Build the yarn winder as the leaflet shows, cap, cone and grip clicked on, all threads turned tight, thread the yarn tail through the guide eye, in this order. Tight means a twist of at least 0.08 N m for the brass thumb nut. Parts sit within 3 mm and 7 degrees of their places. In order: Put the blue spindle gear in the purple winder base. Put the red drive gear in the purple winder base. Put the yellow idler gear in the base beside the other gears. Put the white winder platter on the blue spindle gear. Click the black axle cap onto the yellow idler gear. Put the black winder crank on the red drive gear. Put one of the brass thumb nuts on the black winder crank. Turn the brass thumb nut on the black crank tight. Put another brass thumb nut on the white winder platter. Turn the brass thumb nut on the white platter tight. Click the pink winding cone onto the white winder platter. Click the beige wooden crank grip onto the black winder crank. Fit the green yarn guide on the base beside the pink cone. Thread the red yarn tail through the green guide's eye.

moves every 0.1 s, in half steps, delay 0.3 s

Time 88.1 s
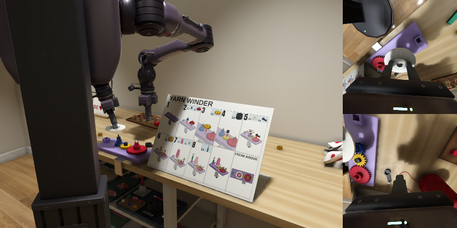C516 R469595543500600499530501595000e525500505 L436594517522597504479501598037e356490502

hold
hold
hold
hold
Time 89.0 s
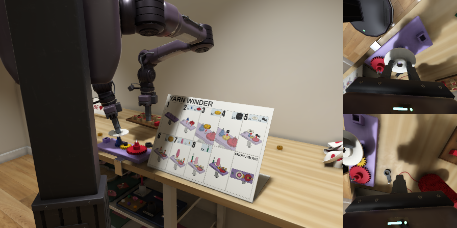C516 R469595543500600499530501595000e525500505 L438599517524597505481500598037e357494502

L496508496
L498508498502502500500
L498510498
L498510498500500500500
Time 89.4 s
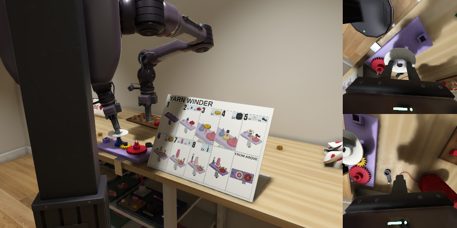C516 R468595543500600499530501595000e525500505 L437600517524597504482500598037e357494502

L498510498
L498510498
L500510496
L500508496
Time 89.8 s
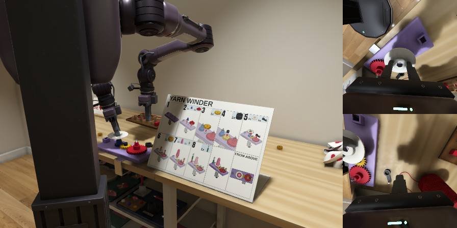C516 R469595543500600499530501595000e525500505 L437602517524597504483500599037e358495502

L496510498
L498510498
L498510498
L498510498
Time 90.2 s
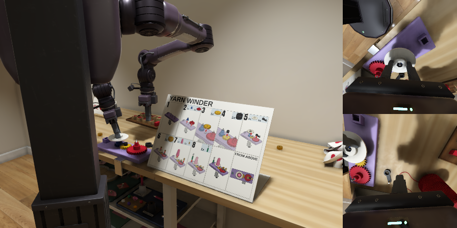C516 R469595543500600499530501595000e525500505 L437604517524597504483500598037e358497502

L498506498
Le506496502
hold
hold
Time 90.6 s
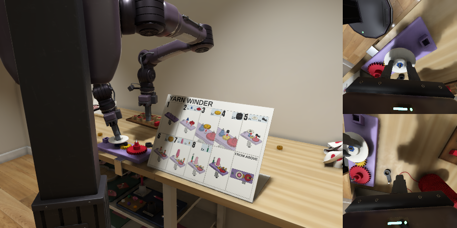C516 R469595543500600499530501595000e525500505 L437607517524597504483500598037e359498502

L498502498500500500514
hold
hold
hold
hold
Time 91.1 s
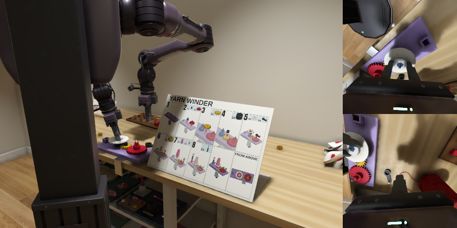C516 R469595543500600499530501595000e525500505 L437607517524597504483500598037e359497502

hold
R498504492500500498519 L498494496
R499520478500498498500 L498470496500498500500
R500534460502496500540 L490450499496484500500
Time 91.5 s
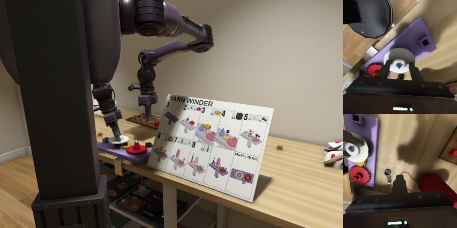C516 R468595543500600499530501595000e525500505 L437607517524597504483500598051e359497502

R501542446502496500540 L460450502488452503500
R499546442502494500540 L432462506482424505500
R497552448502494500540 L412478511480412505500
R498554458500496500539 L402492511480408505500
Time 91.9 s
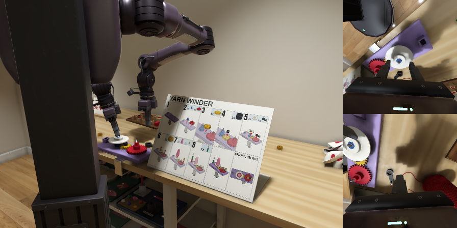C516 R469601538501600499528500596000e526502504 L435600517523597504472502596051e357494502

R499552478 L402498511482406507500
R502542494 L403496513484404509500
R502520498 L404494511484404507500e448502473
L404494509488406507500
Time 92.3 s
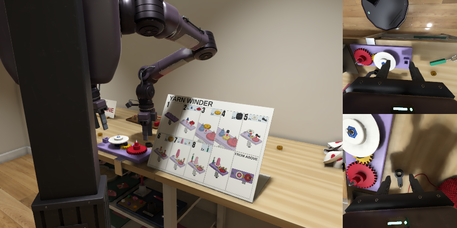C516 R468613528501600500525500597058e527507501 L415596520516599503418512556051e342495498

L402492511490406509500
R498498498 L402490511490406509500
L406490511492408508500
L414490509494414508500
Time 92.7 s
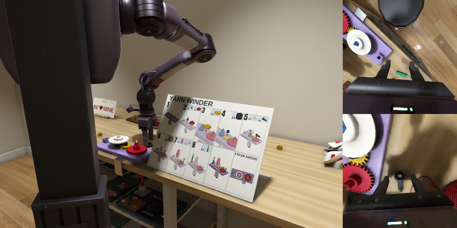C516 R469617527501600500525500597061e527509501 L394595523509600502402509485051e329496491

L432490506496432508500
L454492504498452506500e490492493
L478494501500476504500
hold
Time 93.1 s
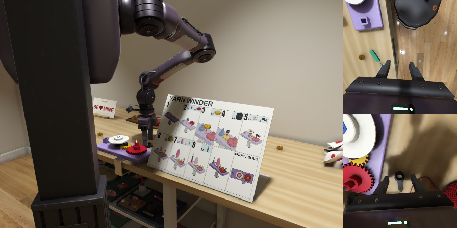C516 R469617528501600500525500597061e526509501 L373592526501600500437501423051e319497483

R500498498 L500500498500500500500
hold
R500500498502500500486
R500504496502498502500
